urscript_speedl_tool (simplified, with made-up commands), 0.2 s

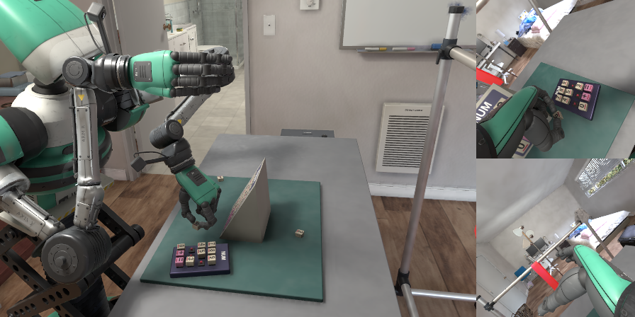R -57 135 686, 84 13 52, 54 -15 -83, 96, tips 15 -12 123, 21 106 124, 4 106 125, -13 107 122, -28 104 102. L -111 510 715, -8 100 4, -81 -9 58, 5, tips 18 -32 107, 18 -60 108, 6 -44 64, -10 -42 57, -22 -42 52. Camera 575, -2 43 90, 100 4 0

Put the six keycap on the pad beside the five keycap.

right: speedl(in_tool([0.000, 0.000, 0.000, 0.00, 0.00, 0.00]), a=5)
right: rq_move(0)
right: set_thumb([0.000, 0.000, 0.000])
right: set_index([0.000, 0.000, 0.000])
right: set_middle([0.000, 0.000, 0.000])
right: set_ring([0.000, 0.000, 0.000])
right: set_little([0.000, 0.000, 0.000])
left: speedl(in_tool([0.049, -0.051, -0.014, -0.06, -0.08, 0.69]), a=5)
left: rq_move(255)
left: set_thumb([0.000, 0.000, 0.000])
left: set_index([0.000, 0.000, 0.000])
left: set_middle([0.000, 0.000, 0.000])
left: set_ring([0.000, 0.000, 0.000])
left: set_little([0.000, 0.000, 0.000])
